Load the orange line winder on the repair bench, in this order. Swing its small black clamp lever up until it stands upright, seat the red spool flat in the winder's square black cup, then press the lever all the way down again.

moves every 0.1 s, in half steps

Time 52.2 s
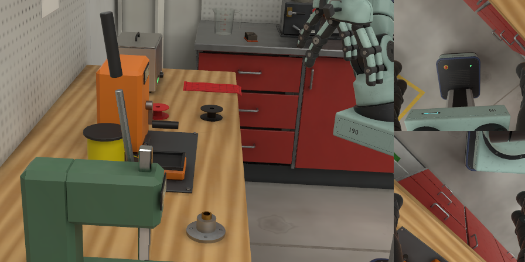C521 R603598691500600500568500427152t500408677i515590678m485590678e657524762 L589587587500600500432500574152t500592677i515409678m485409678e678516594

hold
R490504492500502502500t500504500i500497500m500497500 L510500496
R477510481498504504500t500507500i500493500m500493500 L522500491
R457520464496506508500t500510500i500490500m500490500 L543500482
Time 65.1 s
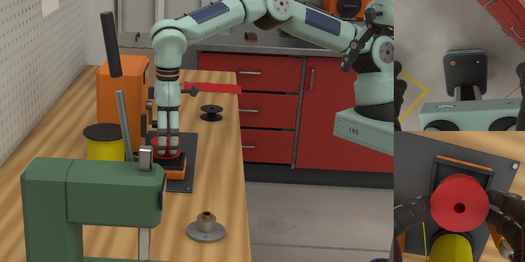C521 R485651616500600500513500401070t500452676i515545678m485546678e555567670 L610587579500600500432500574152t500592677i515409678m485409678e698510591

R500528502
R500526502
R500520502
R500512502t500512499i500491499m500490499
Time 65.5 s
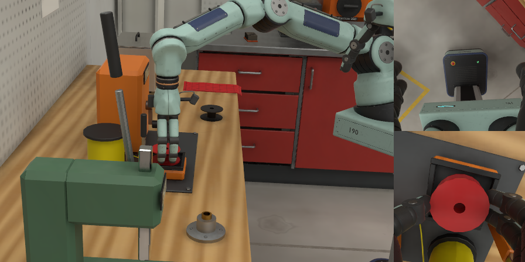C521 R485657617500600500513500401070t500452676i515545678m485546678e554569670 L610587579500600500432500574152t500592677i515409678m485409678e698510591

Rt500504500i500497500m500497500
Rt500499500i500501500m500501500
hold
R500502500t500499500i500501500m500501500
Ri500501500
Rt500497500i500503500m500503500
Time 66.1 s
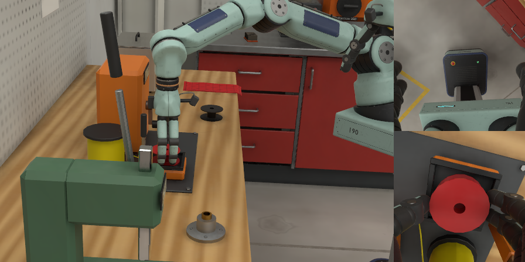C521 R485657617500600500513500401075t500450676i515547678m485548678e554569670 L610587579500600500432500574152t500592677i515409678m485409678e698510591

Rt500493500i500508500m500507500
Rt500493500m500507500
Rt500496500
Rm500502500
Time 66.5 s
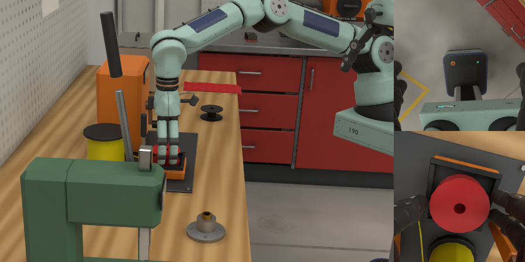C521 R485657617500600500513500401088t500444676i515554678m485555678e554569670 L610587579500600500432500574152t500592677i515409678m485409678e698510591

hold
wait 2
R500478500t500497500i500504500m500504500
R500454498t500494500i500506500m500506500
R500426488500500506500t500495500
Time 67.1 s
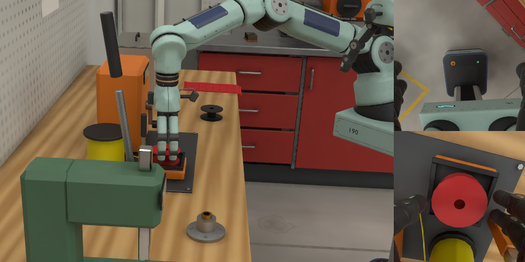C521 R485653617500600500513500401094t500441677i515557678m485558678e555568670 L610587579500600500432500574152t500592677i515409678m485409678e698510591

R503414472500500512500
R502430448497500522500
R501460426497500532500
R501476414497500538500
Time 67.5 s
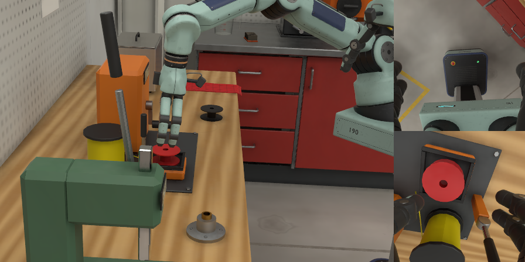C521 R485639607485599498513500401099t500438677i515560678m485560678e561558667 L610587579500600500432500574152t500592677i515409678m485409678e698510591

R501478412495500538500e531468477
R503476412493500538500
R501478414495498540500
R501478412495498540500
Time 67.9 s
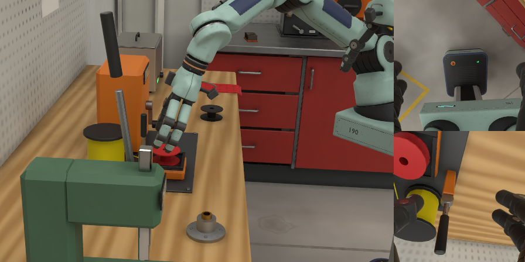C521 R484634588458591495513500401099t500438676i515560678m485560678e568553660 L610587579500600500432500574152t500592677i515409678m485409678e698510591

R501480412495500540500
R501482418495500538500
R497484428495500534500
R484488453497500524500
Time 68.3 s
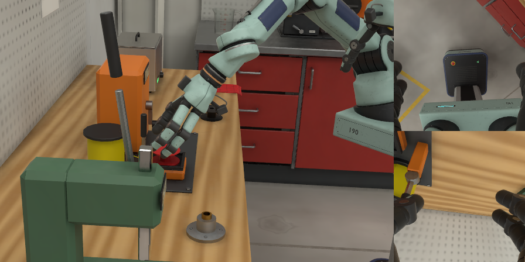C521 R483630571437577492513500401099t500438677i515560678m485560678e575553649 L610587579500600500432500574152t500592677i515409678m485409678e698510591

R469494479497500516500
R460498505
R463498525
R480498545
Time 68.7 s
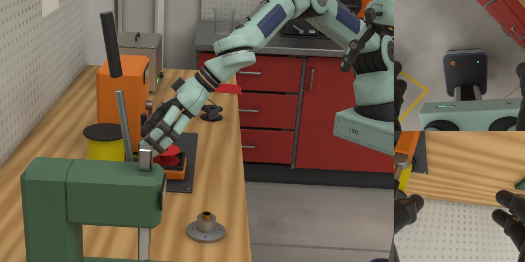C521 R476629571432572491513500401099t500438677i515560678m485560678e574556647 L610587579500600500432500574152t500592677i515409678m485409678e698510591

R494498560
R501500570
R501510574
R499524572t500498500
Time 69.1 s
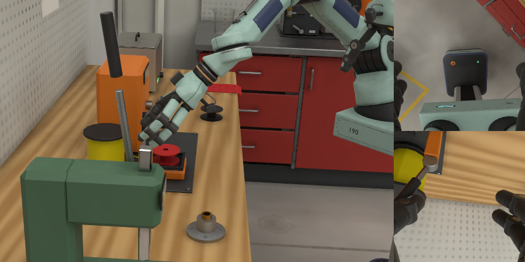C521 R476629584431572490513500401098t500440677i515560678m485560678e574547657 L610587579500600500432500574152t500592677i515409678m485409678e698510591

R500538566
R500550554t500497500e491492526
R500556544e487502518
R501550530t500497500
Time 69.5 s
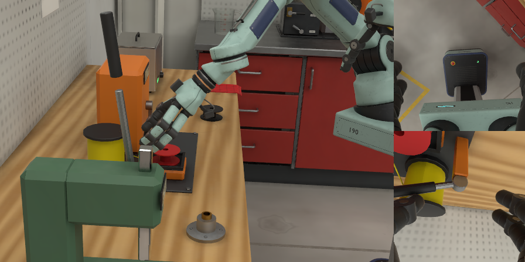C521 R475639596431572491513500401099t500438677i515560678m485560678e573544663 L610587579500600500432500574152t500592677i515409678m485409678e698510591

R501538518
R502520508500500500500
hold
hold
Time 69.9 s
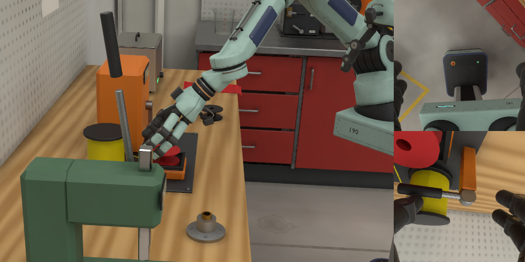C521 R475643599431572490514500401100t500438677i515560678m485560678e572545662 L610587579500600500432500574152t500592677i515409678m485409678e698510591

hold
R504488500t500499500
R512470500t500497500i500502500m500502500
R528446495t500493500i500506500m500506500
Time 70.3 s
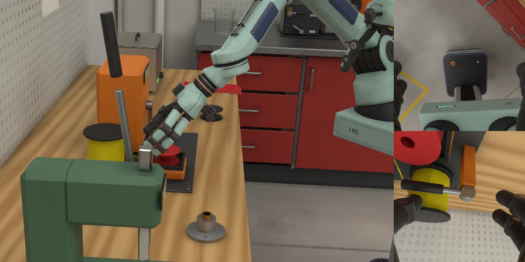C521 R477639599431572491514500401103t500436677i515561678m485561678e573543663 L610587579500600500432500574152t500592677i515409678m485409678e698510591

R546432490t500492500i500509500m500509500 L502498500
R565430486t500491500i500511500m500511500
R573440485t500491500i500510500m500510500
R569450485
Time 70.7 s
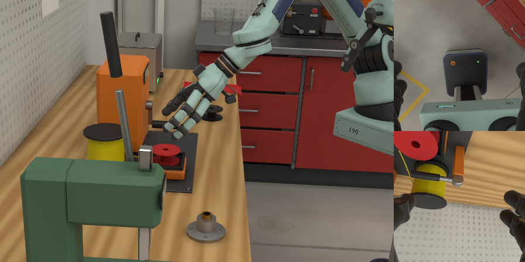C521 R491626596431572490514499401126t500425677i515573679m485573679e581533667 L610587579500600500432500574152t500592677i515409678m485409678e698510591

R559460486t500497500
R542470492
R528482495
R514490497
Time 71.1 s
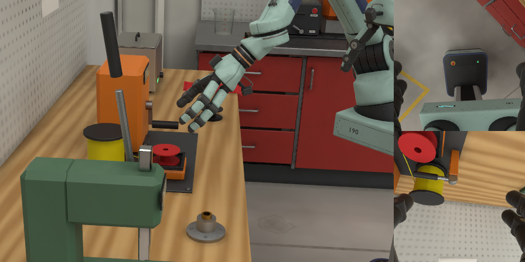C521 R499620594431572490514500401129t500423677i515575678m485575679e587528668 L610587579500600500432500574152t500592677i515409678m485409678e698510591

hold
hold
hold
hold
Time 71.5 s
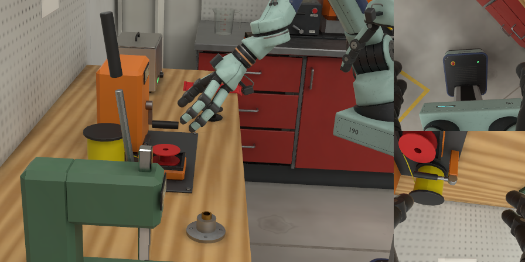C521 R499620594431572491513500401129t500423677i515575678m485575679e587528668 L610587579500600500432500574152t500592677i515409678m485409678e698510591

hold
hold
hold
hold
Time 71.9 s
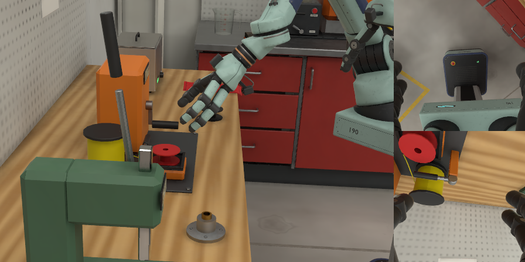C521 R499620594431572491513500401129t500423677i515575678m485575679e587528668 L610587579500600500432500574152t500592677i515409678m485409678e698510591

done
